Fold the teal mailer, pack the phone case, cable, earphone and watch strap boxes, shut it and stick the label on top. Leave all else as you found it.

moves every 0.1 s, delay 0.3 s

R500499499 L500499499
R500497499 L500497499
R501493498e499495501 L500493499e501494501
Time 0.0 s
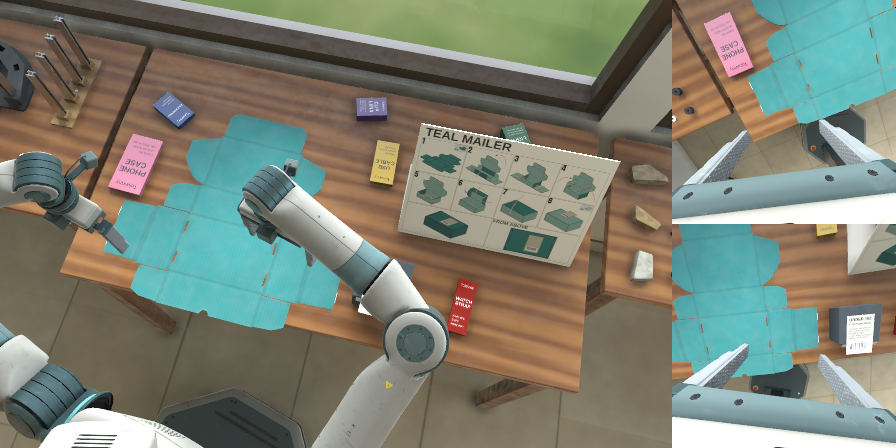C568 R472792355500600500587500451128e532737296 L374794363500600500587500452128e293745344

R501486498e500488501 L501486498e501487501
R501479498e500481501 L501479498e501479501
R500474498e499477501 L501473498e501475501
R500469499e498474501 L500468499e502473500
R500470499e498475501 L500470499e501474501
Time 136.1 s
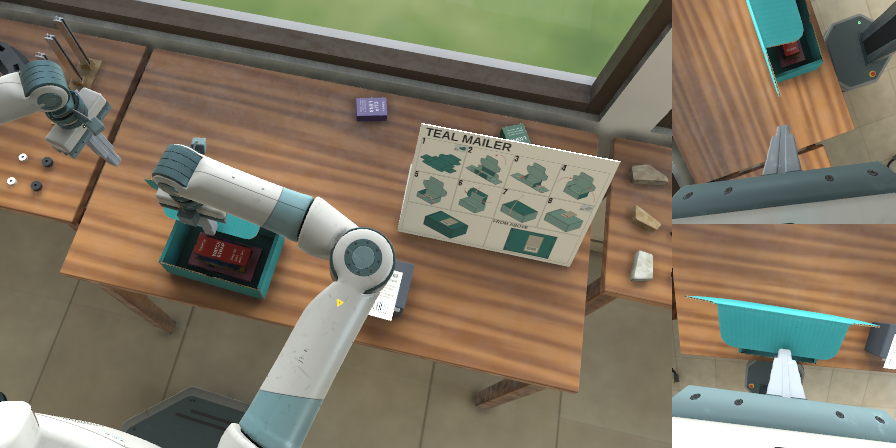C568 R435789363500600500596500473000e510727323 L380787402511599497456502410000e298719361

R499468488
R502452486e503471494
R507445485e506467491
R510447486e507470490
R508464490e505481493
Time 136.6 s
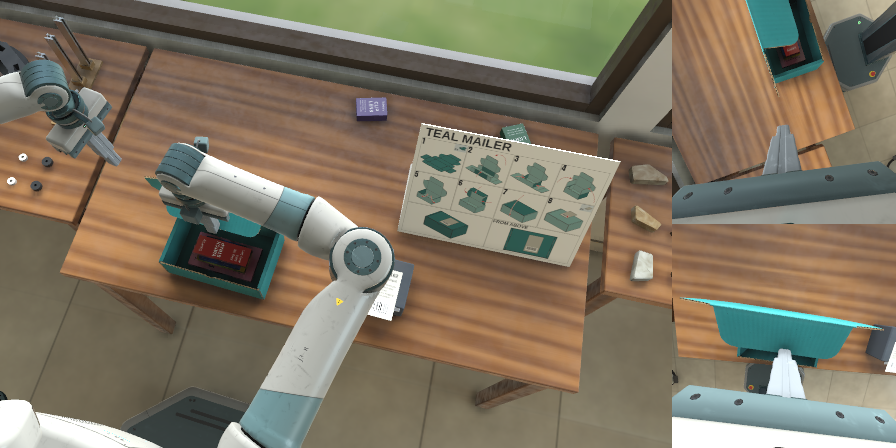C568 R436788364500600500596500472000e510726323 L380787402511599497456502410000e298719361

R505483495
hold
hold
hold
R522498503501484501500 L509504497500499499500
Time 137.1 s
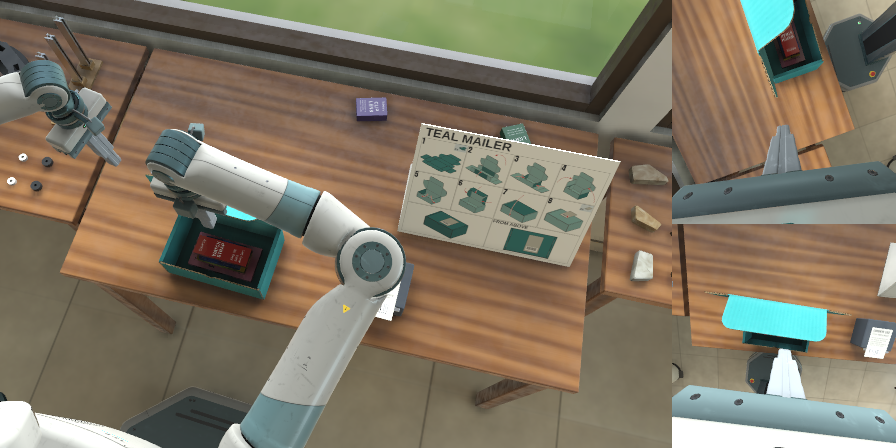C568 R438769359500600500596500472000e513715320 L380787402511599497456502410000e298719361

R543496508503468501500 L516509496
R560498511503458502500 L521514495
R562502511503456502500 L521515495
R561507509504455501500 L517517495
R558510508504454501500 L513516495
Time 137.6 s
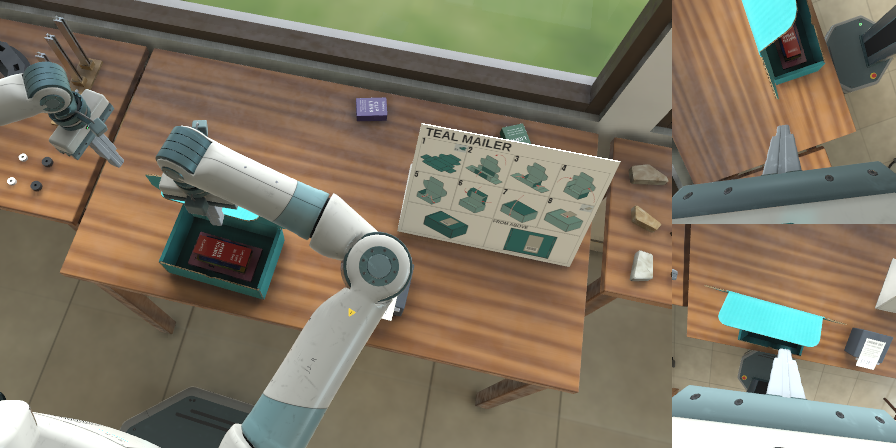C568 R445769361499600501599501490000e517717317 L382789402512599497457502410000e300720362

R555515507504454501500e530519473 L508511496
R551520506504455501500
R547526506504455501500
R541531506504455501500
R533535507504458500500
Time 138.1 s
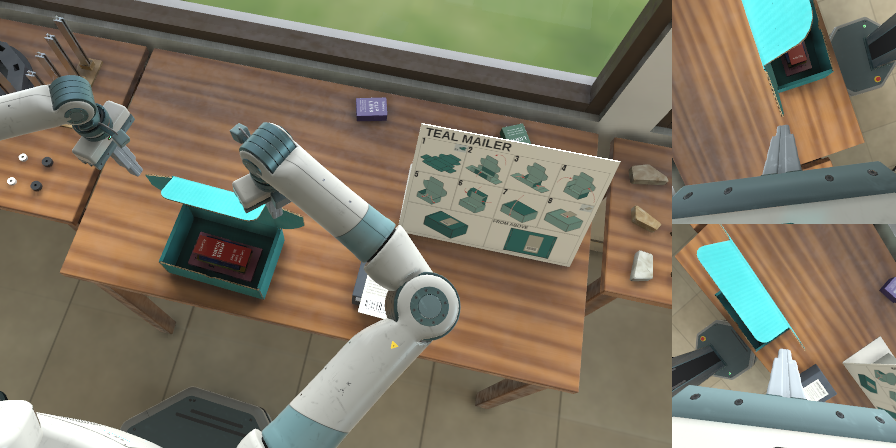C568 R472772366494600504582503558000e534726304 L389796400512599497457502410000e305723364

R523537508504463500500
R509538508503472500500
R498535506502481500500
R494524504
R496510501501496500500
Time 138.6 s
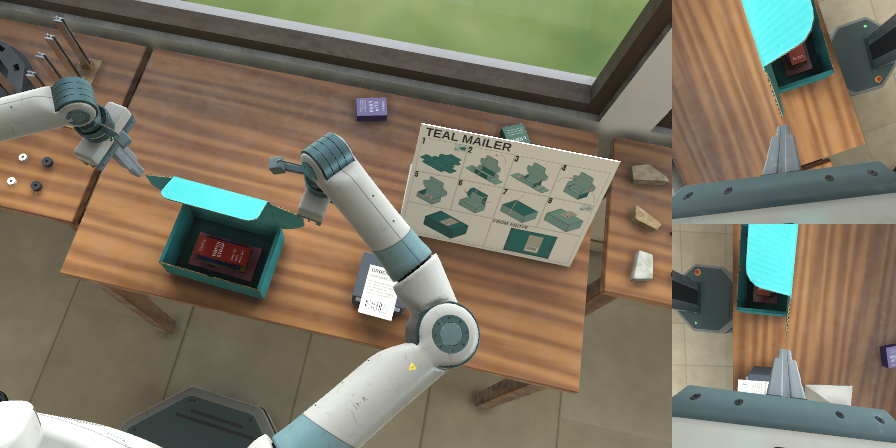C568 R490787370489599504527500596000e542737296 L390796400512599497457503410000e305723365

hold
hold
R499499499
hold
hold
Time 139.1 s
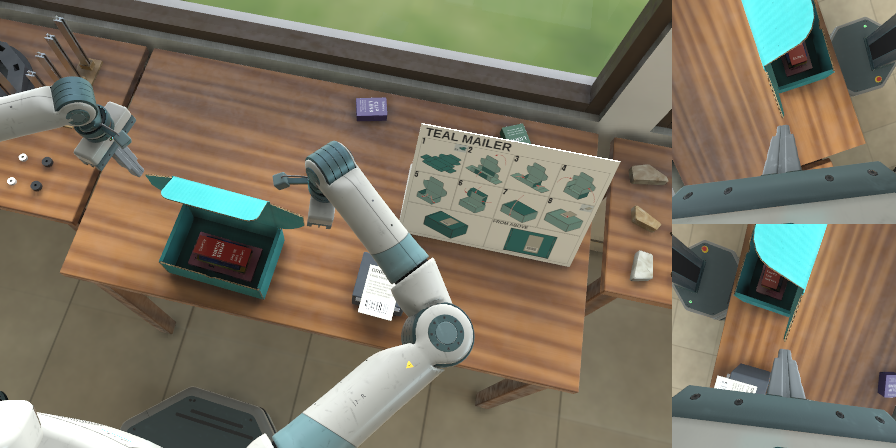C568 R489797372488599503510498599000e541742297 L390796400512599497457503410000e305723365

R499499500
R498499500
L499499499
Le503499501
hold
L500499499
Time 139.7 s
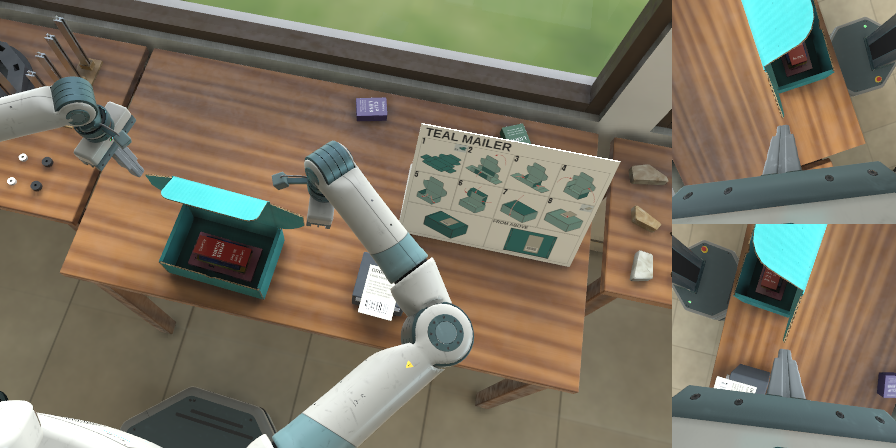C568 R489797372488599503510498599000e541742297 L390796400512599497457503410000e305723365

hold
R498498499e498495503 L503500498
R495498500500501499500e496497505 L508500497500500501500
R492497501e495497506 L511500496
R491499502 L511499496
R493499501 L508500497
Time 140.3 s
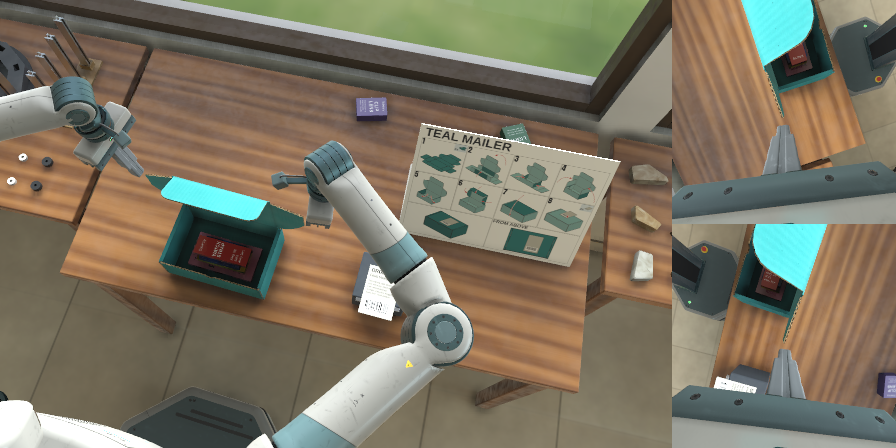C568 R489797372488599503510498599000e541742297 L390796400512599497457503410000e305723364

R495499501 L505499498
R496499499 L503499497
R496499496 L501498495
R495499492 L500499491
R494499488 L499499487
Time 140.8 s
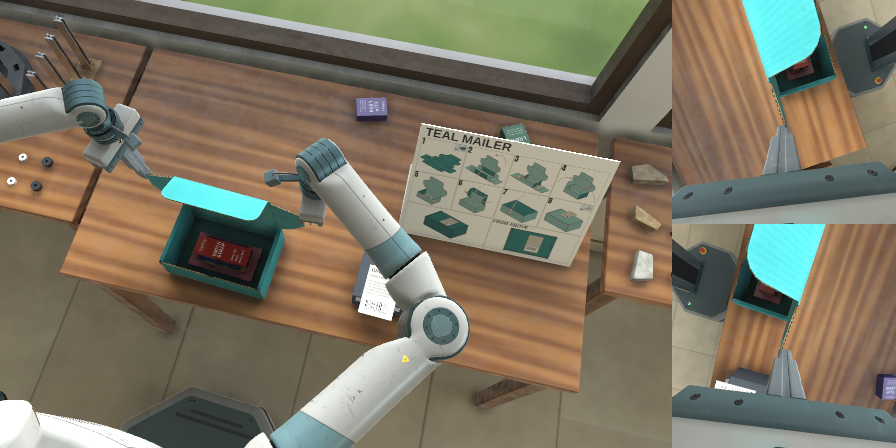C568 R486796373489599503511498599000e539741300 L394797399511599497457502410000e309722366

R491500484 L499499481
R488500480 L500499476
R482500478 L504500471
R476501477 L508500467e502498500
R469501479 L515500465e508498502
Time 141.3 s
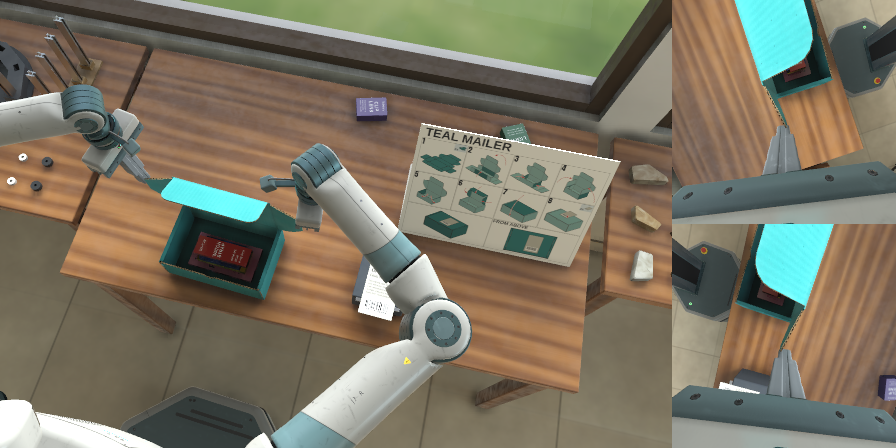C568 R484796369489599503511498599000e540741298 L393797396511599497457502410000e307722365

R463502483 L522501465e514497504
R459501490 L530501469e523498507
R458501498 L534500476e531499509
R467500502 L528499484e526498507
R484498501 L513498493
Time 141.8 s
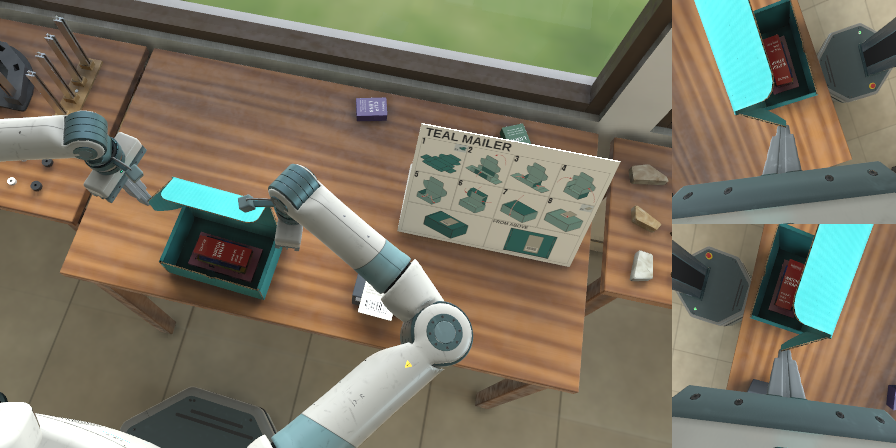C568 R473797360489599504511498599000e540742298 L397797382511599497457502410000e307721365

R511497499 L490497505
R539495498 L466495519
R550496508501498501500e520497477 L462496534500502499500
R543497527501496500500 L477497546500504500500
R527498541501495500540 L499499549500505500540
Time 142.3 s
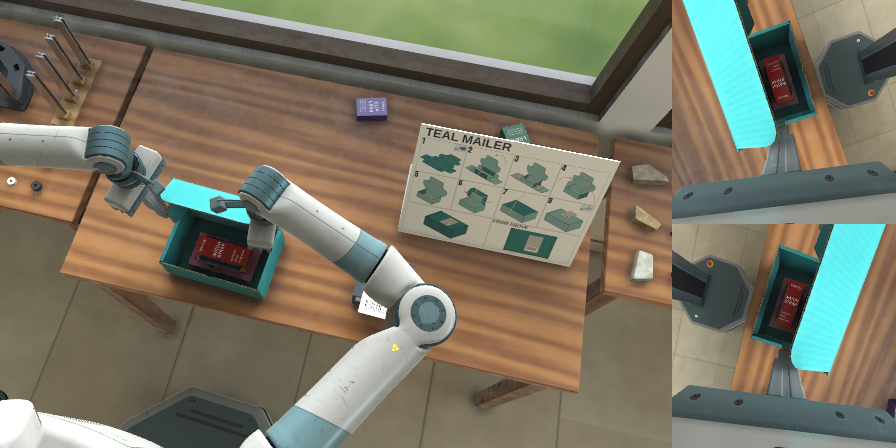C568 R463797360489599503511498599000e535743304 L406797377511599497457502410000e315719367

R513499544500495499540 L513500544500505500540e528503509
R505500534500496499540 L515500531501504500540
R500498517501498499532 L510498515502502500532
R499498504
L500498498501500500500
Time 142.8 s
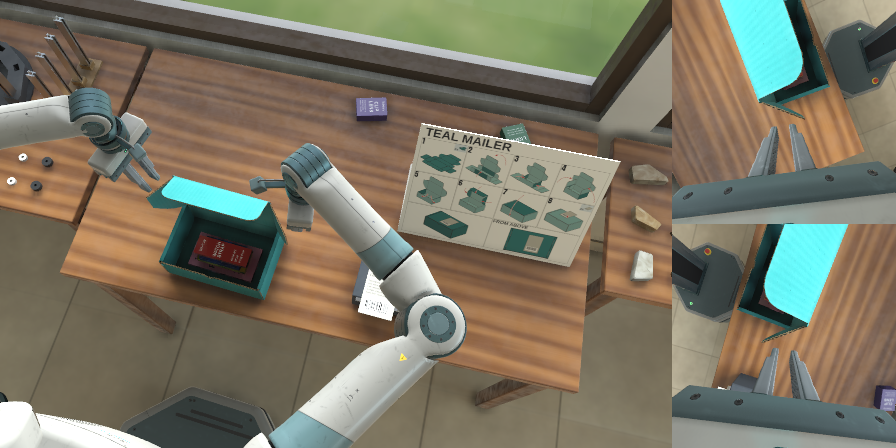C568 R479796372488599503506498600037e537741302 L398796395512599495452502412037e312722367

hold
hold
hold
hold
hold
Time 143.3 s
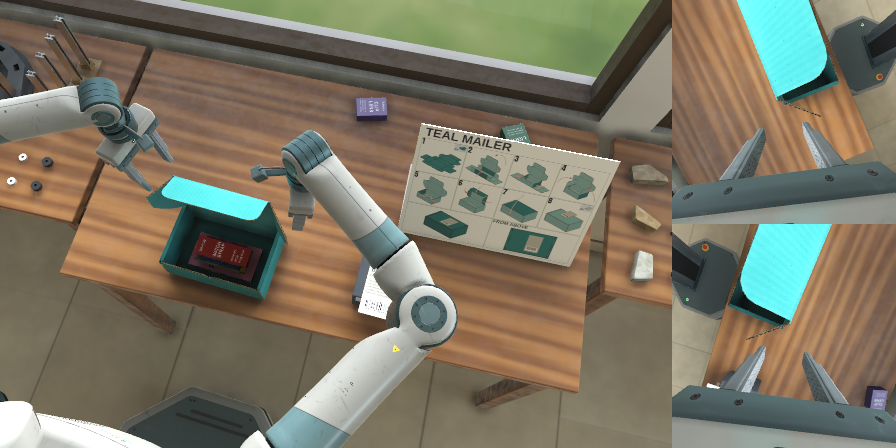C568 R480796377489599504504497600069e535741304 L401796399512599496450503413069e315722368

hold
hold
hold
R501499499
hold
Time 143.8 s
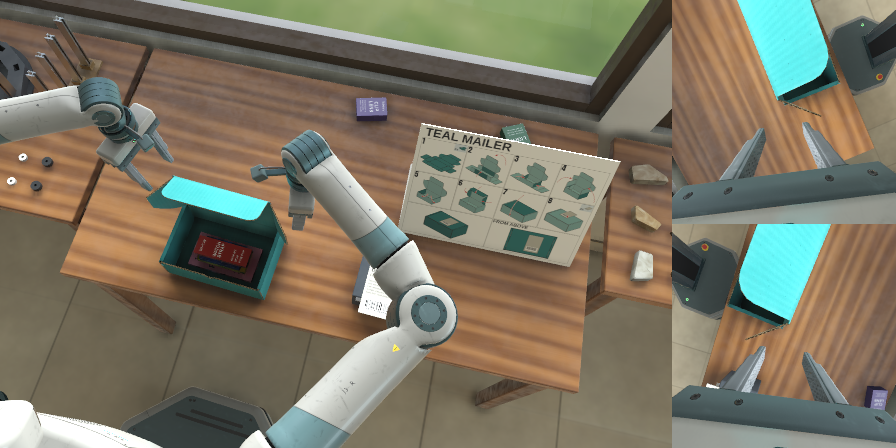C568 R480796377489599504504497600069e535741304 L401796399511599496450503413069e315722368

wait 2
R490498493 L504499494
R482498488500501500500 L508499487500501500500
R477499485 L511499480
R477500486501500500500 L512499476501501500500
R475499488506497499500 L517499473506503498500
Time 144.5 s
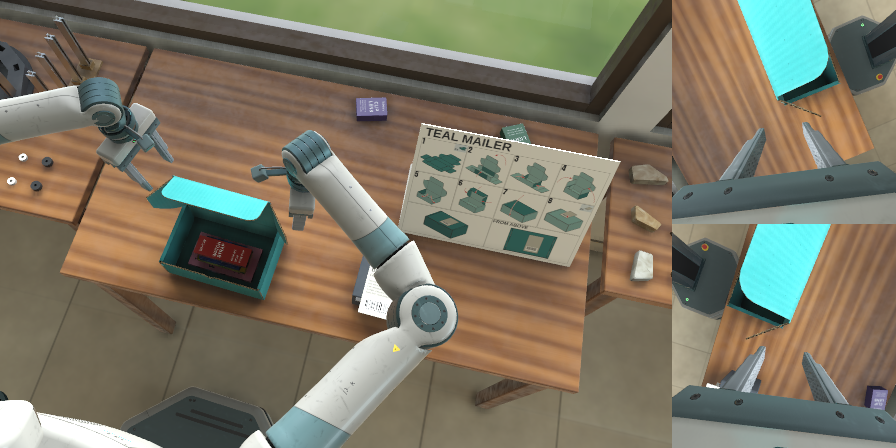C568 R479796376489599504504497600069e535741304 L401796399511599496450503413069e315722368

R473499490512494496500 L520499473512506497500
R476499493517493494500 L519499478518507495500
R481501494521493492500 L514501483522507495500e496493498
R487503490524495492500 L505503484524505494500
R491507482525497492494 L498506480525503493494
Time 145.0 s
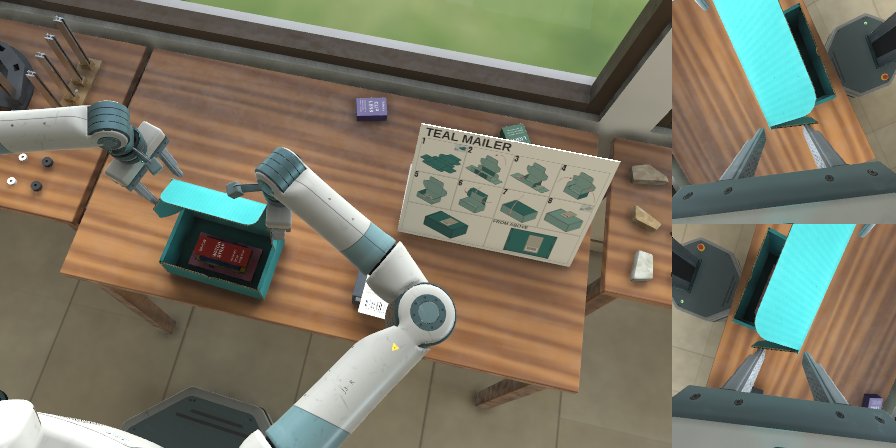C568 R469796371490599508503492600069e534742305 L407796390512599501448507415069e317721368

R492511475525499493500 L493511474525501492500
R491514471522499494500 L491515470522501493500
R490519468512500497500e503518494 L491519467512500495500
R489522467501500501500e501516496 L491522467500500499500
R492525469490500503500e501511497 L490525470490500503500
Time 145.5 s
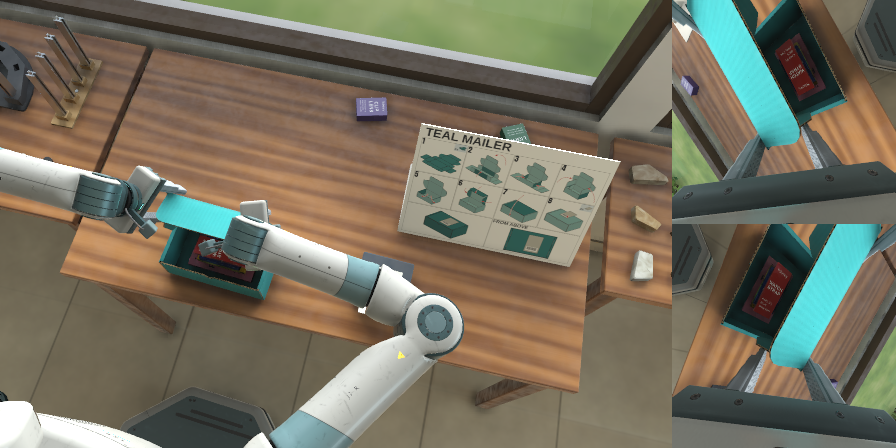C568 R462798365502589545491455589063e538745300 L410799381523589538444544430063e313720367

R494526472483500505500e502509496 L489526474483500506500
R497523478480500506500e502505496 L490523480480500506500
R498519484480500506497e503501497 L492519485480500506497
R499514489484500505500 L494514490484500505500
R500508494489500503500 L497509494489500504500
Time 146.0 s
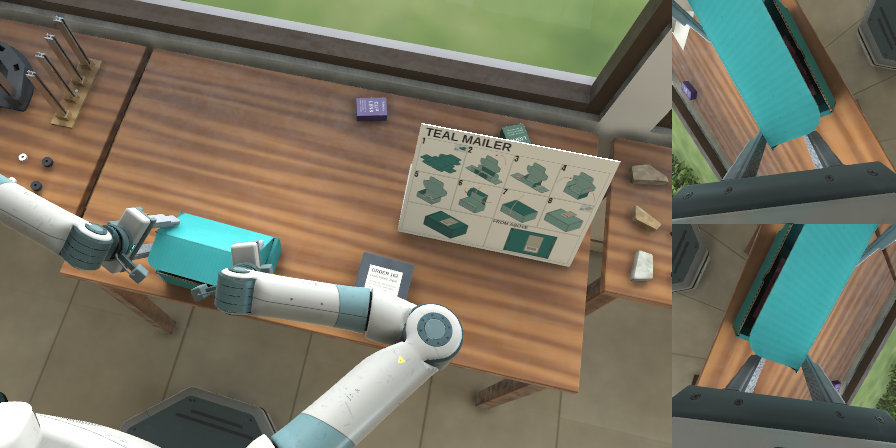C568 R459809351501588547491454588063e539752298 L406809367524589539444546431063e312727368

R500503496494500502500 L498504497494500502500
hold
hold
R500499499
hold
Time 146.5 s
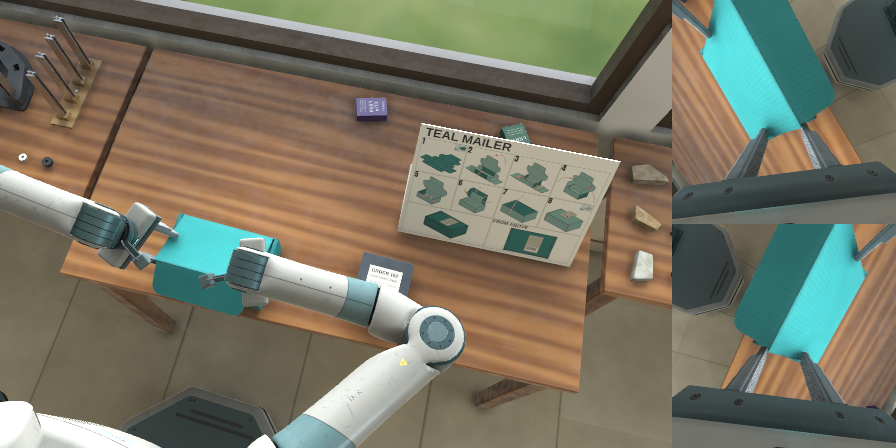C568 R458815347495596526493474596063e540753297 L404815363518597519441526423061e311728367

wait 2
R507489503 L495487510499497501500
R514478506499502500500 L492475522498493501500
R520471508499505499500 L490469532498487501500
R521471506499508499500 L492474533496480502500e499481497
R519471505499511499500 L497481535495472503500e514485502
R516470504498514499500 L505486536494466504505
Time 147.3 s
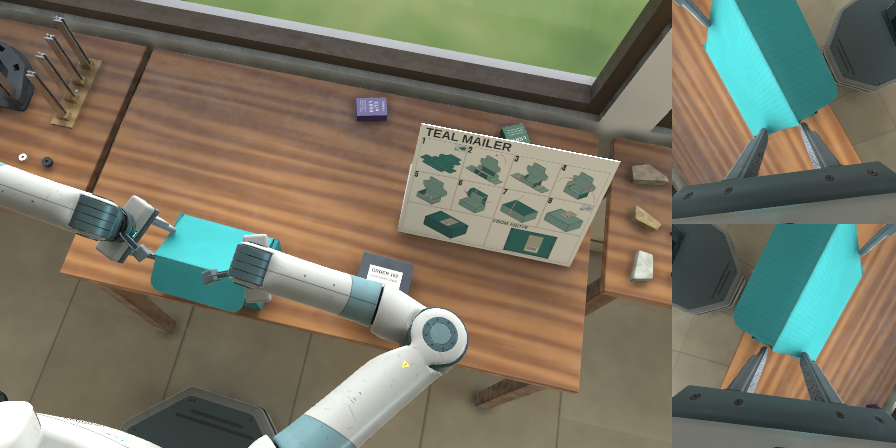C568 R460811348495597525494475597060e541750296 L402811366516597517444524420060e309725366

R507470504498513499500 L512490534493461505500
R497471503498511499500 L516494530492459505503
R486472501 L520498525492458505500
R477474500500501499500 L523502520493458505503e550503508
R467477499501495500500 L527507513493458505500e552504506
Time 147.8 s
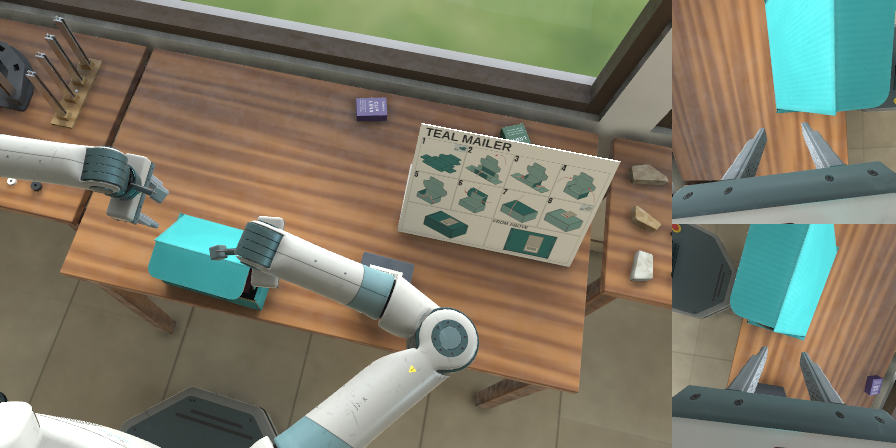C568 R468798350500597523510477597060e542741295 L402803383505599513484514402065e316719367

R461479498502491500500 L530512507493458505503
R457483498501492501500 L532516502493458505500
R456487499 L533519499493459505505
R456491500499503500500 L534522496493461504500
R458495500499509499500 L534524492493464504506e544522498
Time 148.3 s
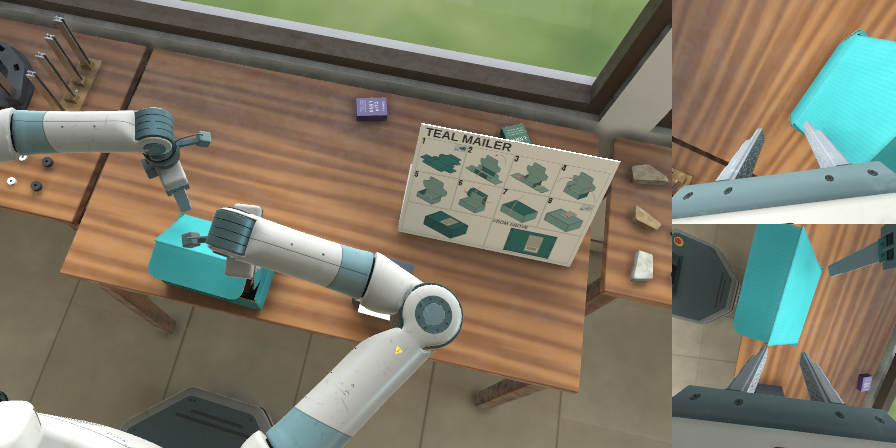C568 R457787351501597523510477597060e535734305 L413805391492600498548502413074e338721371

R463500501499513499500 L534525489495470503500e541522497
R468506502498515499503 L533525487496476503515
R474513502498513499500 L531527484498483501500
R480516502499509499500 L528525483499489501500
R488512501500505500500 L518517488
